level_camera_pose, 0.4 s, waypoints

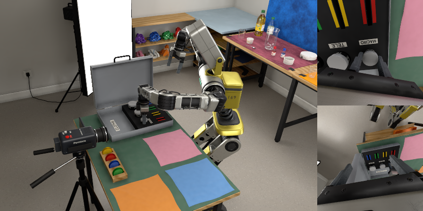R 119 847 1771, -23 97 -13, 47 -1 -88, 110. L -58 1069 1503, 0 100 0, 12 0 -99, 41. Base. Camera 1130, 2 54 84, 100 -3 0
R530712693477597487547499412110 L485767626500600500512500401041 B500500500

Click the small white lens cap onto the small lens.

L486766626500600500512500401031
